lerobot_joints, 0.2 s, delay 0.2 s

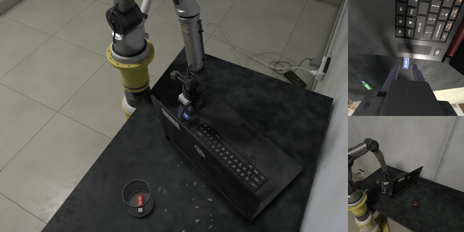R joints 14 12 56 99 3 25 4, 260 -59 34, -19 7 -98, -35 -94 0, 36. Camera 532 -625 886, -29 51 -81, 88 48 -1
{"j1.pos": 14.0, "j2.pos": 11.9, "j3.pos": 56.0, "j4.pos": 98.6, "j5.pos": 3.2, "j6.pos": 25.1, "j7.pos": 3.7, "grip.pos": 45}

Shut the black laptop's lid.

{"j1.pos": 18.4, "j2.pos": -3.7, "j3.pos": 52.8, "j4.pos": 108.1, "j5.pos": 1.6, "j6.pos": 22.8, "j7.pos": 3.1, "grip.pos": 0}
